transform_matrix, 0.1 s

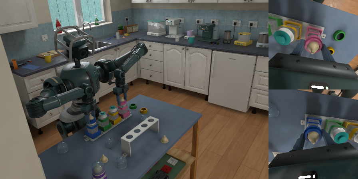R 281 -141 123, 1 0 -100, -35 93 -1, 58. L 280 145 124, 2 0 -100, -2 100 0, 57. Base. Camera 1285 -835 867, -61 67 -42, 76 65 -6
right matrix: -0.935 -0.355 0.010 0.281 -0.355 0.935 -0.004 -0.141 -0.008 -0.007 -1.000 0.123; gripper: 0.058
left matrix: -1.000 -0.017 0.020 0.280 -0.017 1.000 0.003 0.145 -0.020 0.002 -1.000 0.124; gripper: 0.057
base: 0.000 0.000 0.000

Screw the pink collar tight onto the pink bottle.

right matrix: -0.995 0.101 0.010 0.280 0.101 0.995 0.001 -0.141 -0.010 0.001 -1.000 0.120; gripper: 0.054
left matrix: -0.902 0.432 0.013 0.280 0.432 0.902 0.004 0.145 -0.010 0.009 -1.000 0.120; gripper: 0.054
